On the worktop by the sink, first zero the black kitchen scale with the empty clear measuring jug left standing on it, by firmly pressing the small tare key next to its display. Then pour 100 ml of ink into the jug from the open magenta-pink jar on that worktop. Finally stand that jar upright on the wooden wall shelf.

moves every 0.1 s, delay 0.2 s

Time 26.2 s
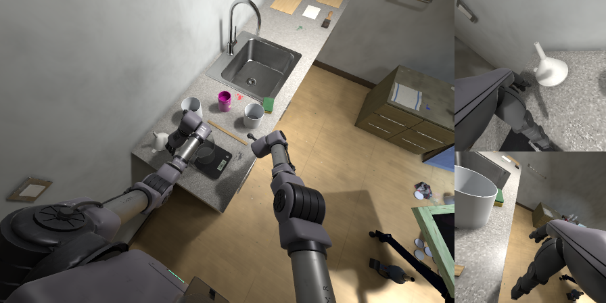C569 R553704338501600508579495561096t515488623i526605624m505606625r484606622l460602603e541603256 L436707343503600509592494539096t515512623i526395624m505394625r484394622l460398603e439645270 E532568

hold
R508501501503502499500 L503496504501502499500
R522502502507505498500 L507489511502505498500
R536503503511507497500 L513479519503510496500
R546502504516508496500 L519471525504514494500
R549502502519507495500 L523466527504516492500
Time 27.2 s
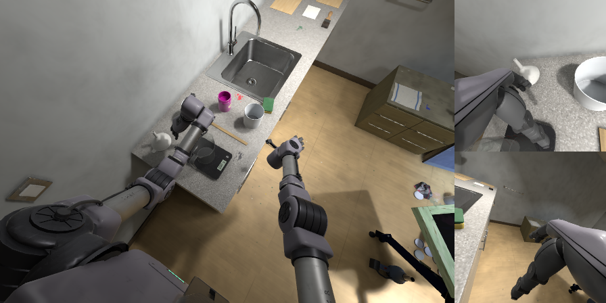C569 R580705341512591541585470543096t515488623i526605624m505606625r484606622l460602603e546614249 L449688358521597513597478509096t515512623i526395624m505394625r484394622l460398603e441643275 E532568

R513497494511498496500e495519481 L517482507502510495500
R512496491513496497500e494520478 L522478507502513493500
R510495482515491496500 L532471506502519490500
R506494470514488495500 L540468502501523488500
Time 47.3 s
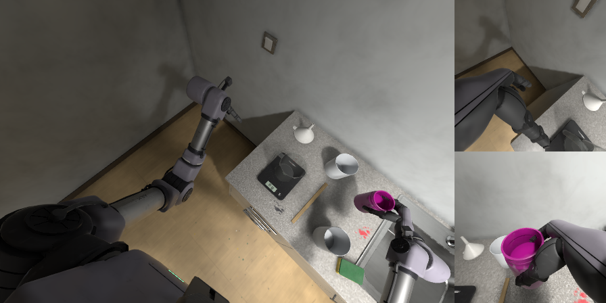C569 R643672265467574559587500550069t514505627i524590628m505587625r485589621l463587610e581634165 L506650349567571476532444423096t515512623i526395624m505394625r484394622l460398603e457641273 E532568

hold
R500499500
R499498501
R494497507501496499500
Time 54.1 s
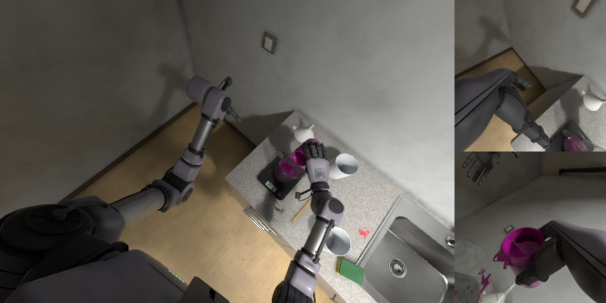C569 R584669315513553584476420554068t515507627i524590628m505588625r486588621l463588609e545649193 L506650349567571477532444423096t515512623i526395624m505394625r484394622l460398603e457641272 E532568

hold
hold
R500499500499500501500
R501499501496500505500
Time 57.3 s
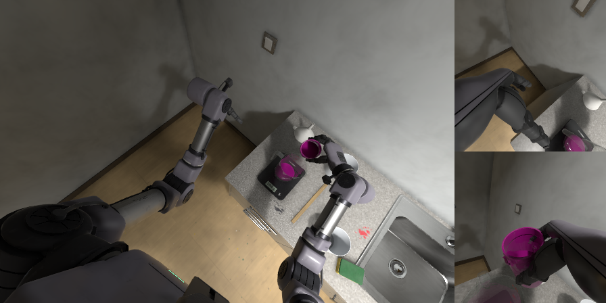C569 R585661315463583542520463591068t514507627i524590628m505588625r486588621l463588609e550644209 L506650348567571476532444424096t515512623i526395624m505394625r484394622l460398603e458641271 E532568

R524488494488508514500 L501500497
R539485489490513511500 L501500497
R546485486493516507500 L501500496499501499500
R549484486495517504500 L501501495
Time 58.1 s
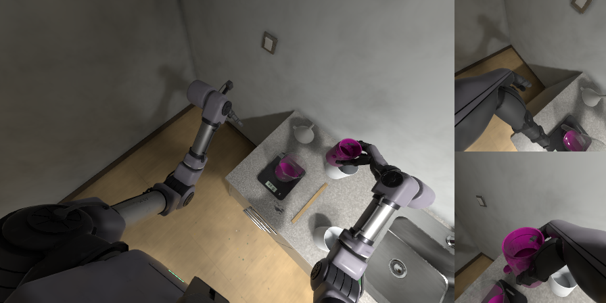C569 R613650307450578538557497582067t514507627i524590628m505589625r486588621l463588609e570636210 L507650345567570475531443424096t515512623i526395624m505394625r484394622l460398603e458642269 E532568

R546478482499518502500 L501500495
R544476481500518501500 L501500496499501500500
R544475480501519500500 L501500496
R542474480502518500500 L501500496
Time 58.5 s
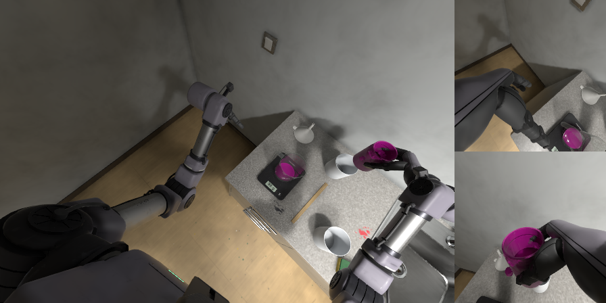C569 R633641300459577549577501564067t514507627i524590628m505589625r486588621l463588609e580632205 L507650342567570474531442425096t515512623i526395624m505394625r484394622l460398603e459642268 E532568

R540473479502518501500 L501500496
R540471477501519501500 L501500496499500500500
R537471477501518500500 L501500497
R536470476501518499500 L501500497
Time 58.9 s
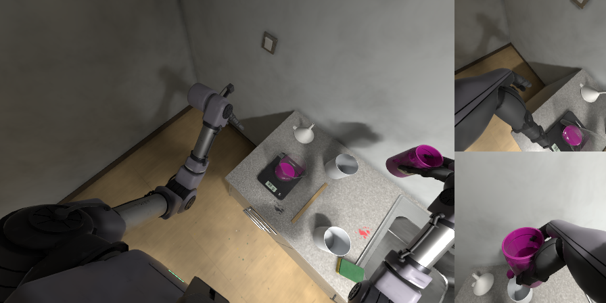C569 R653629291474575560592501539067t514507627i524590628m505589625r486588621l463588609e588627199 L508650341567569473531441425096t515512623i526395624m505394625r484394622l460398603e460643267 E532568

R535469475501518499500 L501500497
R535468474501518500500 L501500497
R533467474501518500500
R532466473501518499500 L500500499
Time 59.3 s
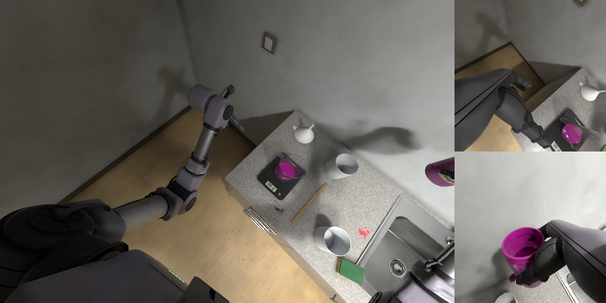C569 R669616280491574566599500513068t514507627i524590628m505589625r486588621l463588609e595622196 L508650339567569473531441425096t515512623i526395624m505394625r484394622l460398603e461643266 E532568

R531467473500517499500 L500500498499500500500
R530468474500516500500
R525472479501514500500 L501500499
R518480485500511500500
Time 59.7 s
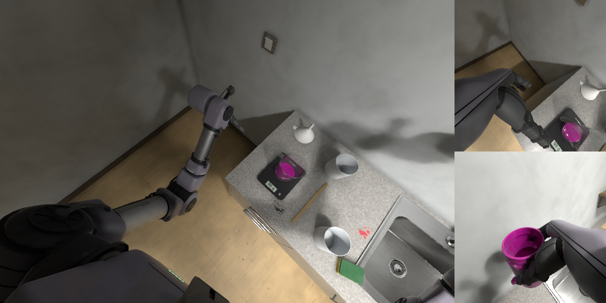C569 R684601269509573567599500487068t514507627i524590628m505589625r486588621l463588609e601614196 L508650338567569472531440426096t515512623i526395624m505394625r484394622l460398603e461643265 E532568

R510490492500506500500
R503496497
hold
hold
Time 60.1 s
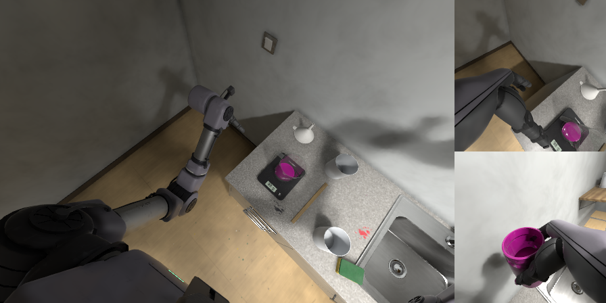C569 R691594263518573566596501474068t514507627i524590628m505589625r486588621l463588609e604608198 L508650338567569472531440426096t515512623i526395624m505394625r484394622l460398603e461643265 E532568

hold
hold
hold
hold
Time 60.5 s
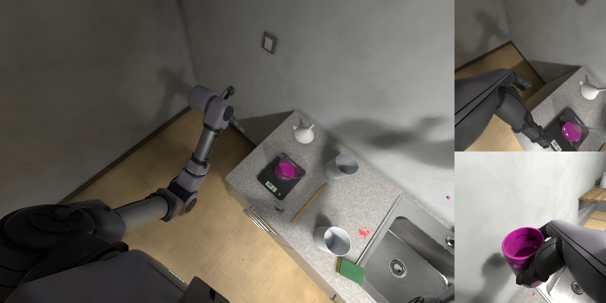C569 R691594263518573566596500474068t514507627i524590628m505589625r486588621l463588609e604608198 L508650338567569472531440426096t515512623i526395624m505394625r484394622l460398603e461643265 E532568

hold
hold
hold
B501497498
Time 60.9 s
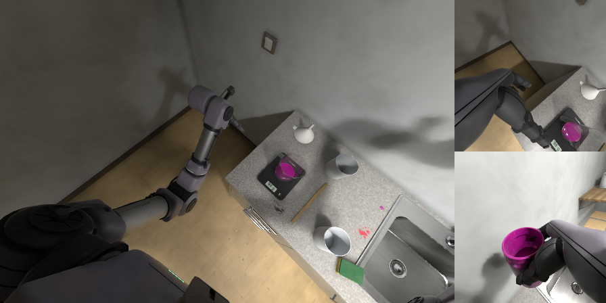C569 R691594263518573566596500474068t514507627i524590628m505589625r486588621l463588609e604608198 L508650338567569472531440426096t515512623i526395624m505394625r484394622l460398603e461643265 E532568

B504491495
B507484492
R502498500 B510478489
B513473486
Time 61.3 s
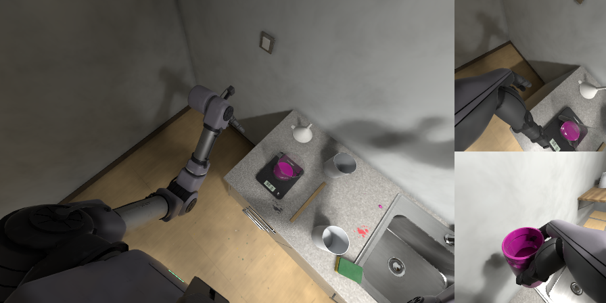C569 R691595263518573566596500474068t514507627i524590628m505589625r486588621l463588609e603608198 L508650338567569472531440426096t515512623i526395624m505394625r484394622l460398603e460643265 E532568

B515467483
B517461480
B519456478
B521452476
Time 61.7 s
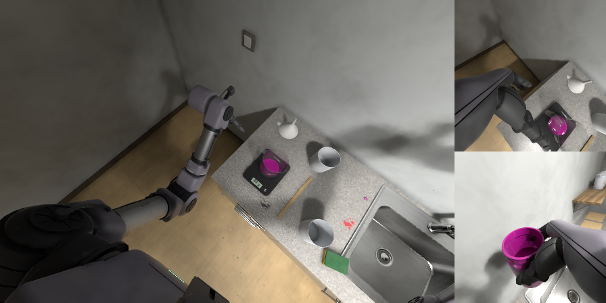C569 R691595263518573566596500474068t514507627i524590628m505589625r486588621l463588609e602608199 L508650338567569472531440426096t515512623i526395624m505394625r484394622l460398603e458643265 E532568

B522448473
B523444471
B525441470
B526439469
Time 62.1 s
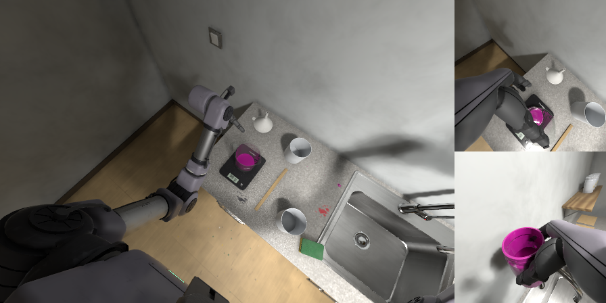C569 R691594263518573566596500474068t514507627i524590628m505589625r486588621l463588609e601608200 L508650338567569472531440426096t515512623i526395624m505394625r484394622l460398603e457643265 E532568

B528436467
B528436467
R500499500499500500500 B527435467
B527435467
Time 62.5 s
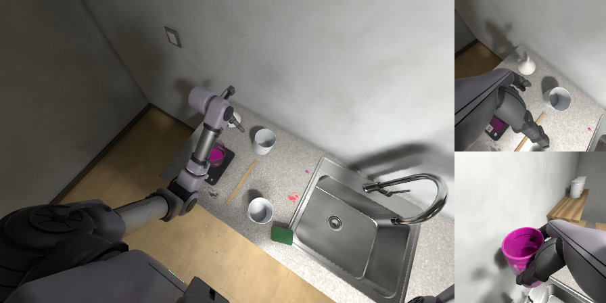C569 R691594263518573566596500474068t514507627i524590628m505589625r486588621l463588609e600608200 L508650338567569472531440426096t515512623i526395624m505394625r484394622l460398603e457643265 E532568

B527436468
B527436467
B526438468
B526440469
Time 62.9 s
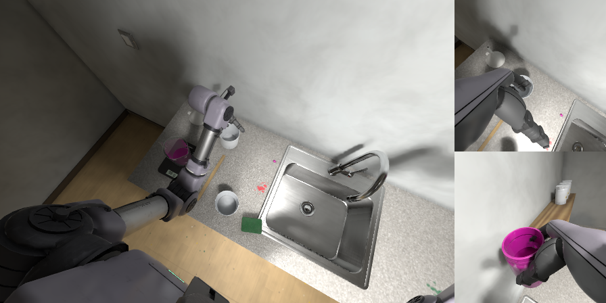C569 R691594263518573566597500474068t514507627i524590628m505589625r486588621l463588609e600608200 L508650338567569472531440426096t515512623i526395624m505394625r484394622l460398603e457643265 E532568

B524444472
B523446473
B521451475
B520456477
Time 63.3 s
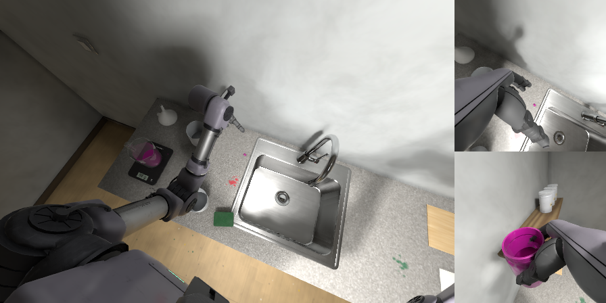C569 R691594263518573566597500474068t514507627i524590628m505589625r486588621l463588609e601608200 L508650338567569472531440426096t515512623i526395624m505394625r484394622l460398603e457643265 E532568

B517462480
B515466483
B513471485
B510477488
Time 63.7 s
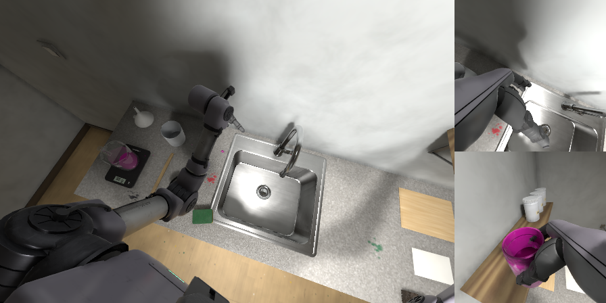C569 R691594263518573566597500474068t514507627i524590628m505589625r486588621l463588609e602608199 L508650338567569472531440426096t515512623i526395624m505394625r484394622l460398603e459643265 E532568

B507484491
B505490495
hold
hold
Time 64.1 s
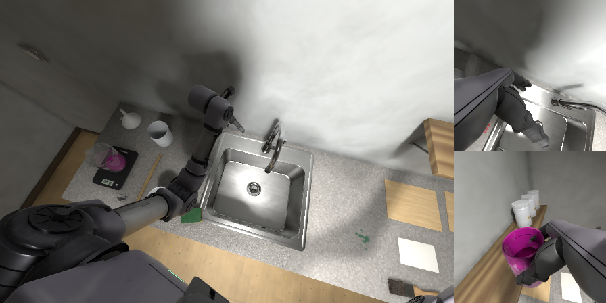C569 R691594263518573566597500474068t514507627i524590628m505589625r486588621l463588609e603608199 L508650338567569472531440426096t515512623i526395624m505394625r484394622l460398603e461643265 E532568

hold
hold
hold
hold
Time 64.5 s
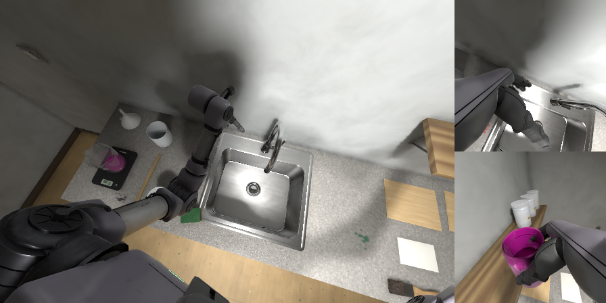C569 R691594263518573566596500474068t514507627i524590628m505589625r486588621l463588609e604608198 L508650338567569472531440426096t515512623i526395624m505394625r484394622l460398603e461643265 E532568

hold
hold
hold
hold
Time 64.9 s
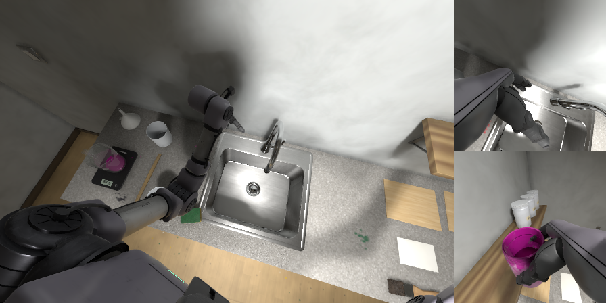C569 R691594263518573566596500474068t514507627i524590628m505589625r486588621l463588609e604608199 L508650338567569472531440426096t515512623i526395624m505394625r484394622l460398603e461643265 E532568

hold
hold
hold
E493500
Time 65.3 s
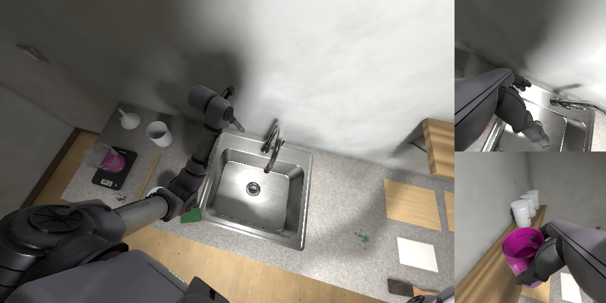C569 R691594263518573566596500474068t514507627i524590628m505589625r486588621l463588609e604608199 L508650338567569472531440426096t515512623i526395624m505394625r484394622l460398603e461643265 E532568

E471500
E438501
E407501
E387501
